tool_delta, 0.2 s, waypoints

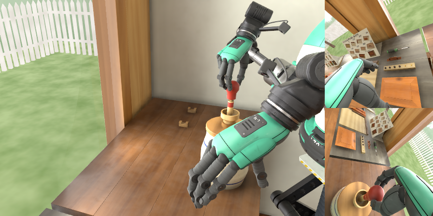R 213 305 819, 0 100 0, -80 1 -60, 34, tips 14 22 124, 23 70 125, 7 72 125, -10 43 56, -22 42 51. L 108 315 370, 0 100 0, 98 0 18, 96, tips 15 12 123, 21 -106 124, 4 -106 125, -13 -107 122, -28 -104 102. Base. Camera 652, 0 42 91, 100 1 0

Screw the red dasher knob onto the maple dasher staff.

R498501505500500604486t503530491i499486497m499486496r500500500l500500501 L501499500 B500500501
